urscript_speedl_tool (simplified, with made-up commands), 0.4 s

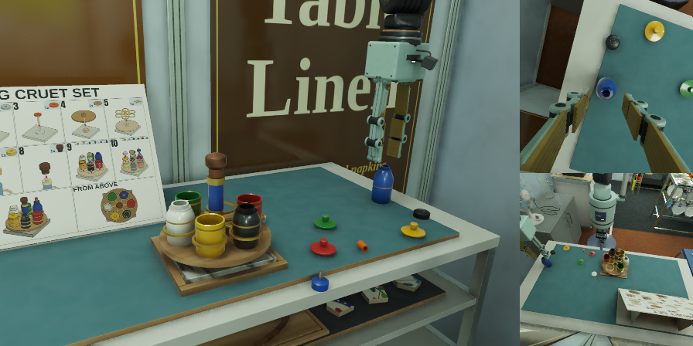R 303 239 927, 0 100 0, -79 0 -61, 61. Camera 381, 1 32 95, 100 -3 0

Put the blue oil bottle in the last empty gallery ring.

speedl(in_tool([-0.001, 0.000, 0.017, 0.00, 0.00, 0.00]), a=5)
rq_move(166)
